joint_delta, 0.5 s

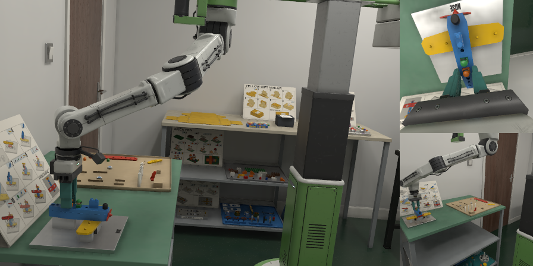R joints -81 73 108 55 -85 -67 23, 707 431 89, -1 0 -100, 1 100 0, 28. Torso joints 606. Base. Camera 383 1546 528, -2 -98 -20, -100 0 7

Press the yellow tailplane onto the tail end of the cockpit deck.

R465560515671504476348516 B500500500
